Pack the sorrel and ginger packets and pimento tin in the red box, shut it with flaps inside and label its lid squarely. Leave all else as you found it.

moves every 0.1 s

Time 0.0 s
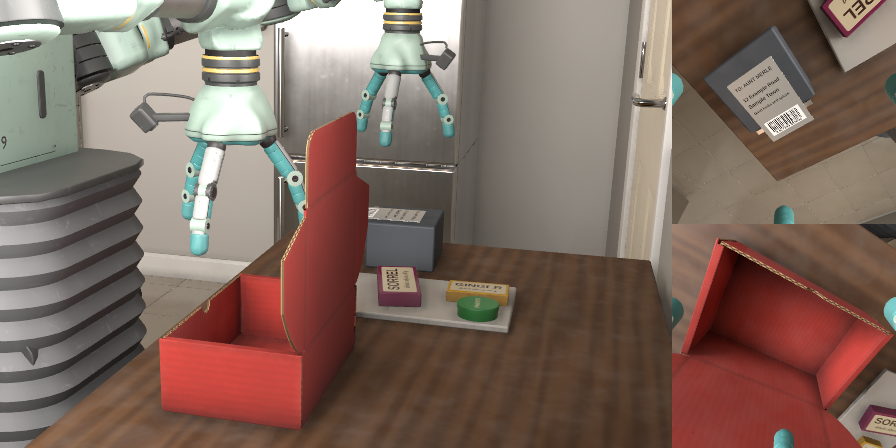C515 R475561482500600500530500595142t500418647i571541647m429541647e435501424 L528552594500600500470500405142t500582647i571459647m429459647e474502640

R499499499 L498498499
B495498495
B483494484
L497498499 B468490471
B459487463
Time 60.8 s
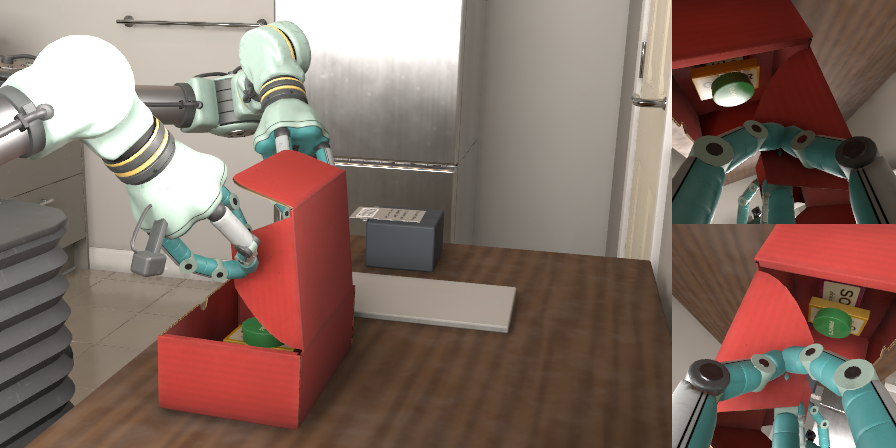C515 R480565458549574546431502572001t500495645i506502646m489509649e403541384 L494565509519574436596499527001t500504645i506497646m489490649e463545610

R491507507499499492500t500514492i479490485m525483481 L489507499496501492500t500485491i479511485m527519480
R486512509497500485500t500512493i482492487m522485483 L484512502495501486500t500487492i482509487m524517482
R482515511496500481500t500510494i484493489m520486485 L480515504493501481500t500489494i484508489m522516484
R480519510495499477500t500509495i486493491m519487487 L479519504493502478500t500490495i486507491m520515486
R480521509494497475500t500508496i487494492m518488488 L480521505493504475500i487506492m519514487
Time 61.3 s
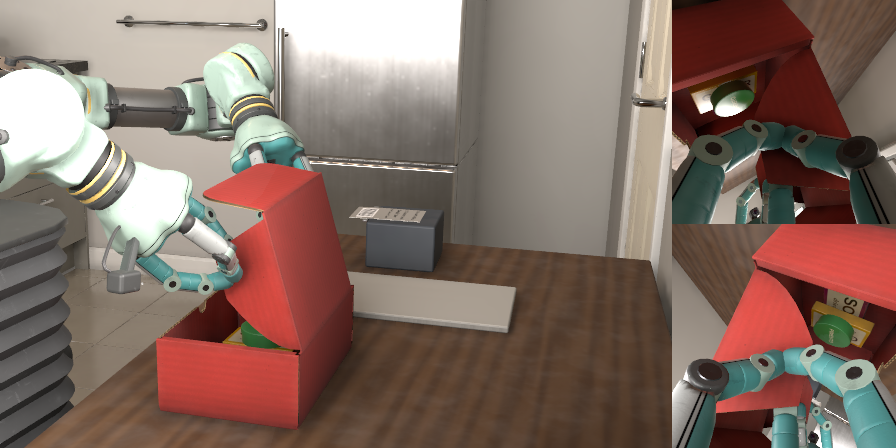C515 R475569460565565541434520573002t500494645i506502645m488508649e399546382 L489569511535564432594480529001t500505645i507498646m489491650e457548616

R482521506492494475500i488494493 L482521505495506475500t500491496m518514488
R484520504491492477500t500508497m517489489 L485520505497508476500i488505493m518513488
R488514500489489484500i489495494 L490514506502511481500t500491496m517513489
R492509497488487490500t500507497m517489490 L494509507506513486500i489505494m517512489e488494513
R495504496490488496500i490494494 L498504505506511491500t500492496
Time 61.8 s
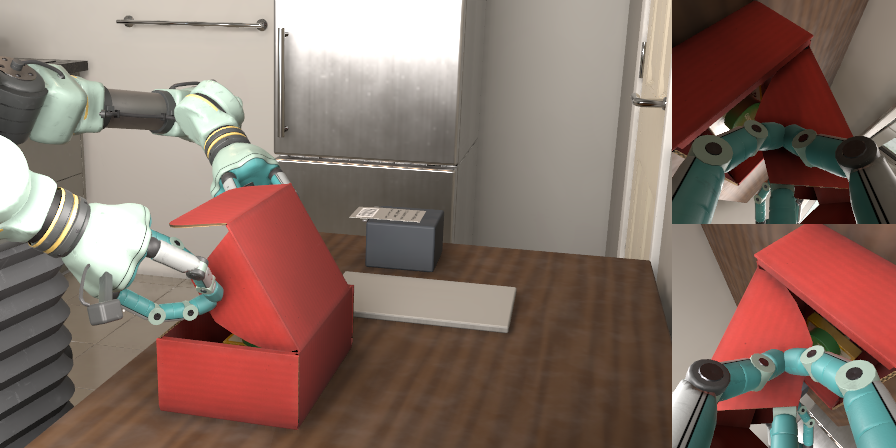C515 R471574460575553540435545562003t500494645i506503646m487508649e391555378 L485574513543554427587455519002t500506646i507497646m488492650e449551624

R498502498493492498500
Ri490494494m517490490
Lm517511489
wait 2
Rt500504497i493496495m514491491
Rt500494500i503501499m504497495
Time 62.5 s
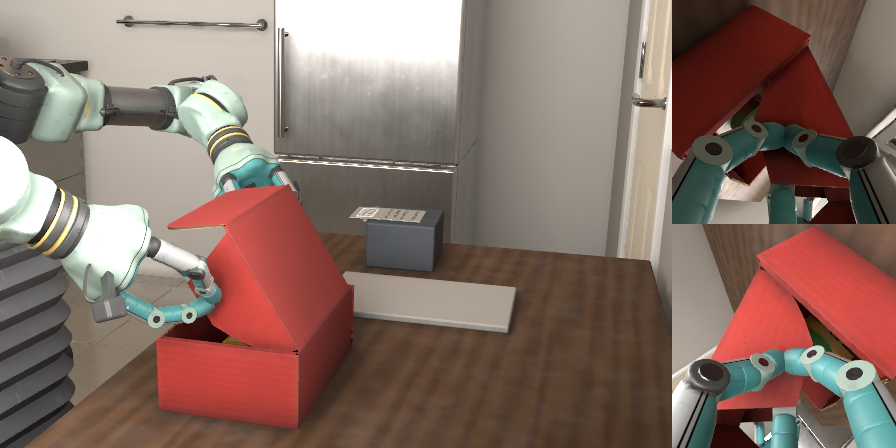C515 R471574459574554541433548557003t500494645i506503646m487508649e390553377 L486574514542554427587452515002t500506646i507497646m488492650e448549625

Rt500486501i514508501m494503497
Rt500485502i517510502m490506498
Rt500480503m489507499
Rt500484501m492505500
Rt500487500i503502500m497502500
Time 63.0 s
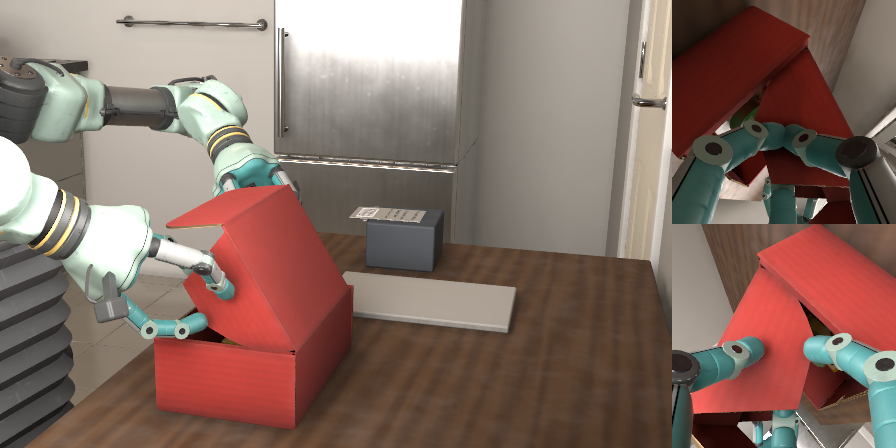C515 R471574460573554542433548556037t500472647i522513647m477513646e390554377 L485574514542554427587452514002t500506646i507498646m488492650e448550625

Rt500498500
R494499500501499504500t500504500
R485498502503499511500e500487498
R472496503506499520500e499479497
R460495506508499529500e500472497
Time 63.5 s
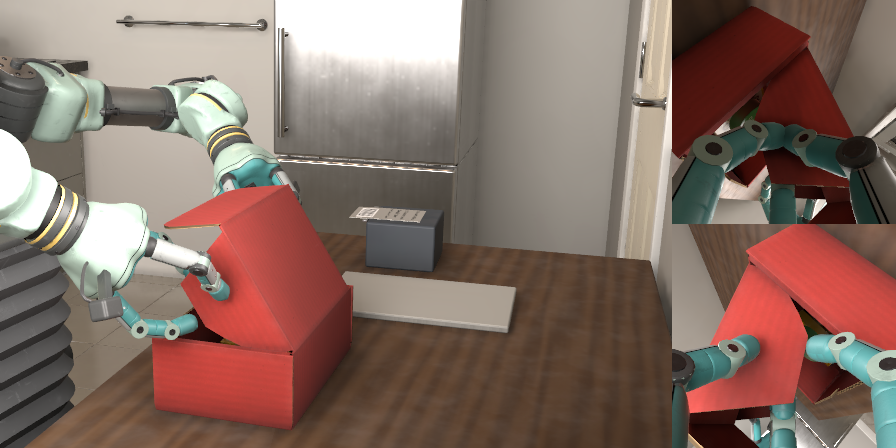C515 R469575460570557543430544556039t500472647i523513647m476514646e390551377 L485574514542554427587452514002t500506646i507498646m488492650e448549625

R455485502508502535500
R455469493505507538500
R466450487500513539500
R482434487494519540500
R503428499490523539500
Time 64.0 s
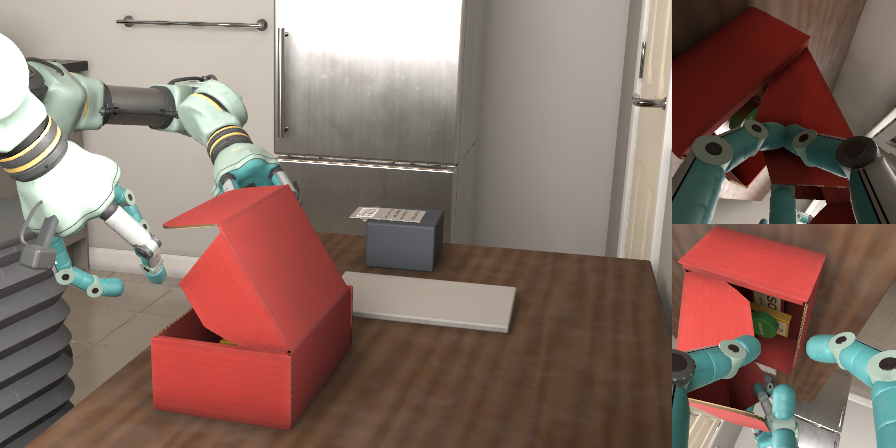C515 R453564458540582542425503566039t500473647i523513647m476514646e392533377 L485574513542554427587452514002t500506646i507498646m488492649e448549625

R526430517487525537500
R542442533486525534500
R552456544485524530500
R553471548485523525500
R550484549486520520500
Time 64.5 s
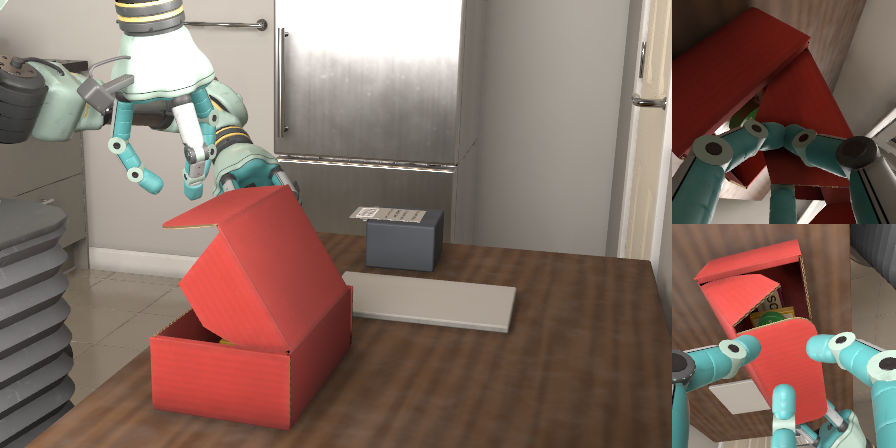C515 R465545466511597521449487585038t500473647i523513647m476514646e415504406 L485574514541554427587452514002t500506646i507498646m488492649e448549625

R547493547487518516500
R542499543488516513500
R537501537489514511500
R525501527
hold
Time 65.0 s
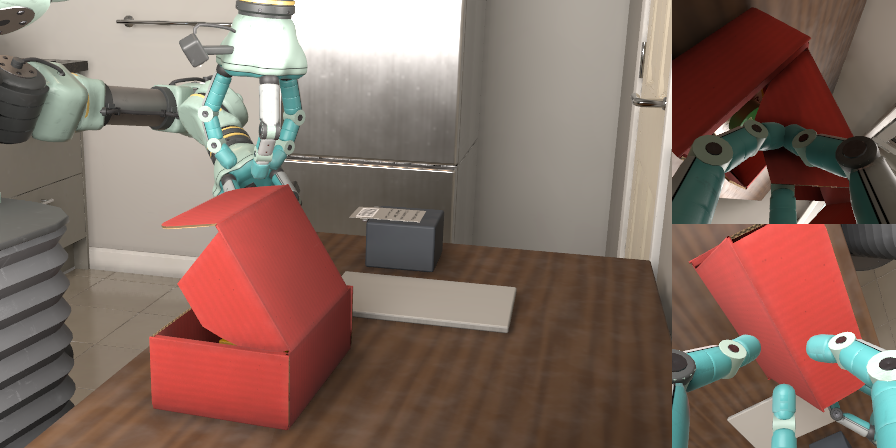C515 R482544483491600504473494596038t500473647i523513647m476514646e428497444 L485574514541554427587452514002t500506646i507498646m488492649e448549625

R504499506498502500500
hold
R499499499
hold
hold
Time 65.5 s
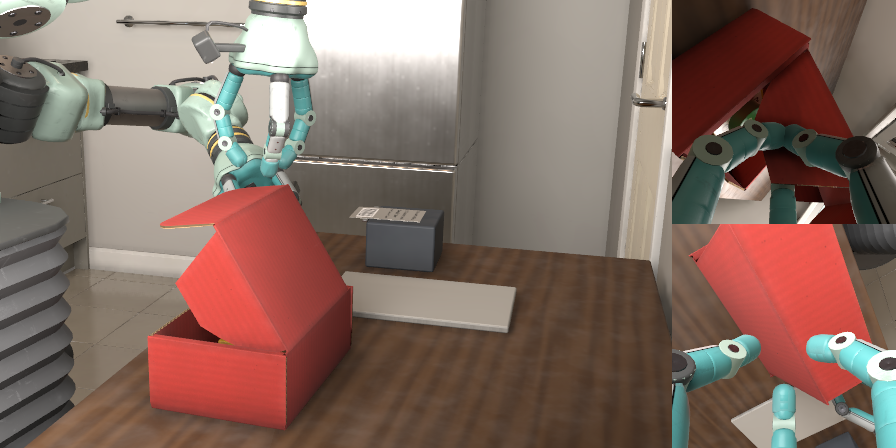C515 R484544485491600502474496597038t500473647i523513647m476514646e429498449 L485574514541554427587452514002t500506646i507498646m489492649e448549625

R497505499500501499500t500497500i503502500m497502500
R495511499500502499500t500488500i511506500m490506500
R493520499500504498500t500480500i517510500m483510500
R491526500500505498500t500481500i517510500m483510500
R491528500500504497500
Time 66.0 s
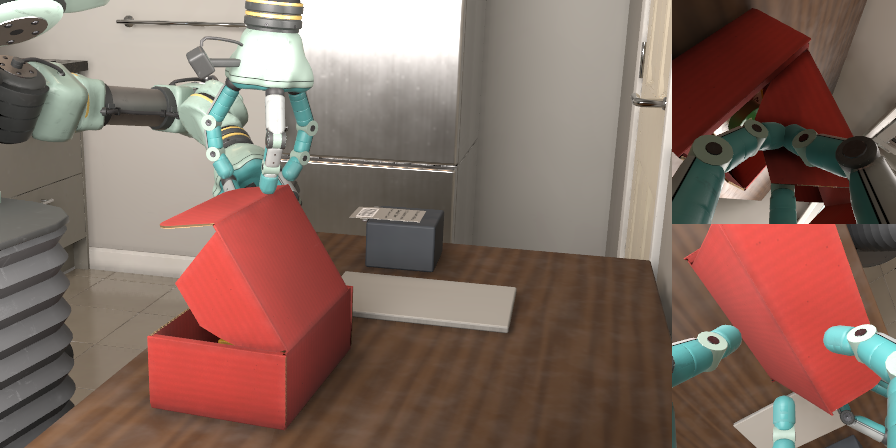C515 R483549485492600502477496597072t500455647i537521647m462522647e429500444 L485574514541554427587452514002t500506646i507498646m489492649e448549625

R492526501500503497500m494503500
R493524501500501497500
R494521501499501496500
R495518500
R496515500499500497500 Lm516511490
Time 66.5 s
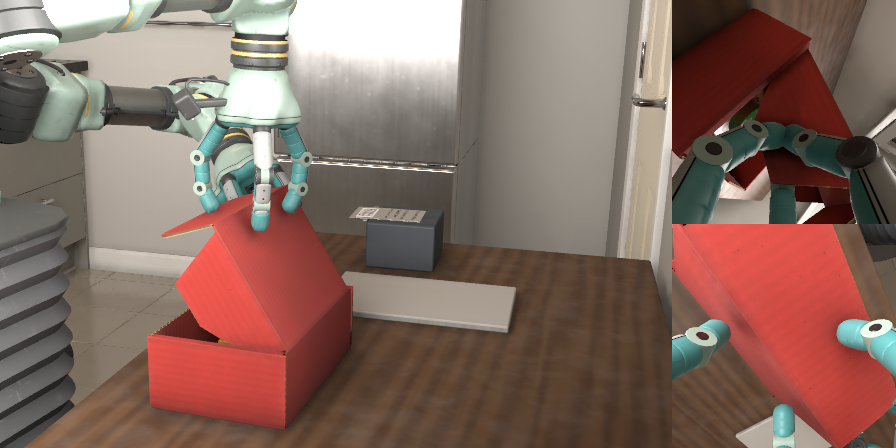C515 R481558485496600501479498598084t500450647i543525647m457525647e430505438 L485574514541554427587452514002t500506646i507498646m489492649e448549625

R497510500
hold
hold
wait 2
Rm501501500 Lt500494497i492503495m514509491
Lt500505499i502497498m504504494
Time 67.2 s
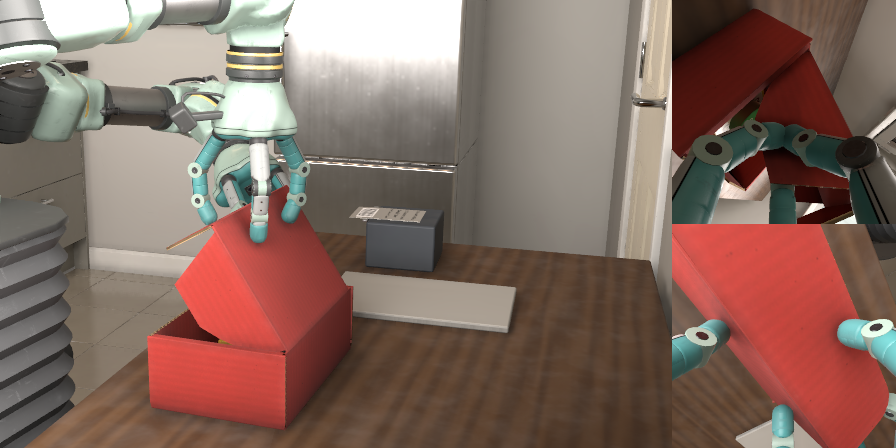C515 R480560485498600501479499598084t500450647i543525647m456524647e430506436 L485574514541554427587452514002t500506646i507498646m489492649e448549625

Lt500512500i513491501m492497497
Rm501501500 L499499499500501500500t500517501i516489502m488495498
Rm501501500 Lt500517501i515491502m487494498
Li508495501m489496499
Lm490497499
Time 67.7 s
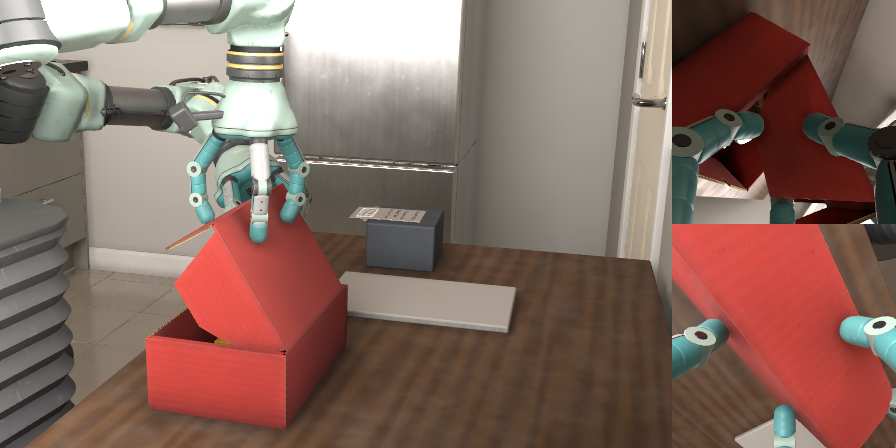C515 R480560485497600501479499598086t500449647i546525647m457526647e430506436 L486575514540554426587453513035t500525646i523487647m479486646e448549625

Ri496500500m500499500 Lm492498500
Rt500503500i495499500m503497500 L495497501501500503500m493499501
Rt500507499i490497499m508495499 L487497504503501509500
L477496509505502517500m494500502
Rt500505500i491497500 L467495513507503525500m495501501
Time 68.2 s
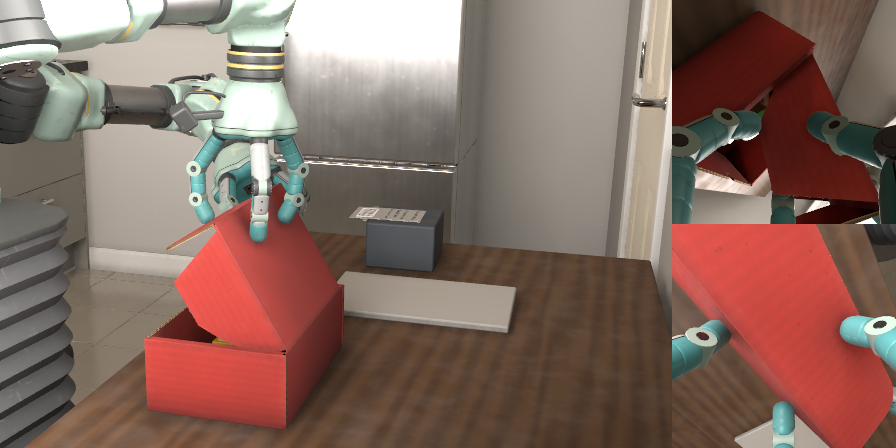C515 R480560485497600501479499598080t500451646i545525646m461522646e430506436 L483575515536558427590458511040t500527646i523486647m475485646e447548626

Rt500502500i494498500m501500500 L465491520510503529500m496501501
Ri498499500m499501500 L468488530513502528500m500501501
R497503500500501498500t500499500i501500500m497502500 L480482541516501522500m504501500
R496508500499501495500i501501500 L496478550518499514500m505501500
R494514500497501491500t500499500i501501500m497502500 L514476553519498507500
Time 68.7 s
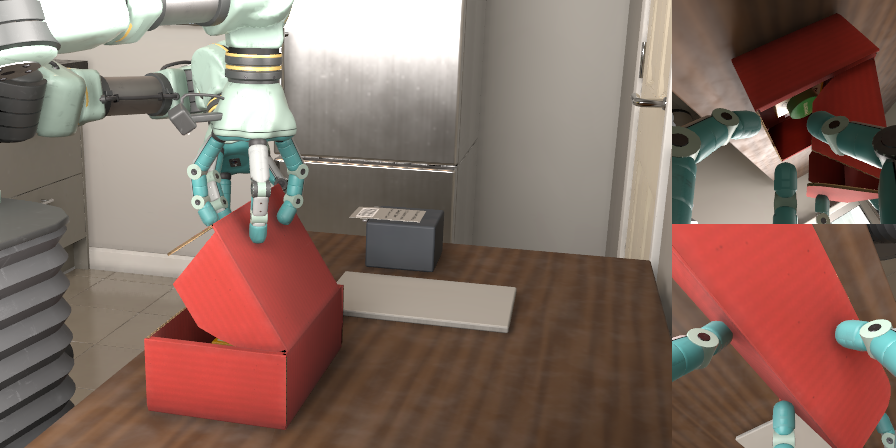C515 R480561485499600500479499598079t500452646i542524646m461523646e430507436 L473571527514577438599486506040t500527646i523486647m474486647e445541629

R492520501496501487500i501501501 L530478552520497503500m503500500
R491524501495500485500m498501501 L543482548520497501500
R491527502495500483500t500499501 L552486544520497500500
R491528502495500482500 L553490538519497500500
R491529502494500480500t500499500 L549492532516497500500
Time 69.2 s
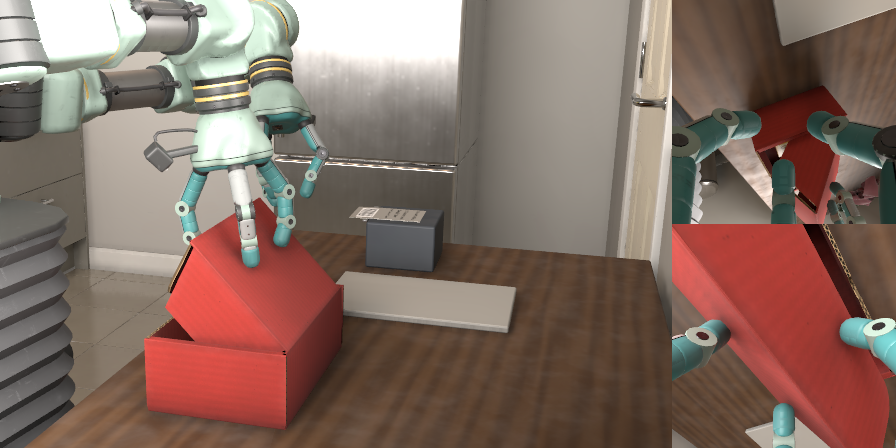C515 R478570486517598494481510598084t500450647i545526647m458524647e430510430 L488565545514590459599487506038t500527646i523486647m477486647e448538626

R489527503496500484500i499500500 L537495523513498500500
R489523503499500493500t500501500i498499500m501500500 L523496514
R491521502503500507500t500503500i496498500m502499500 L511498507505499499500
R494521501507500521500t500505500i493497500m505498500
R497521500509500527500t500507499i491495499m507497499
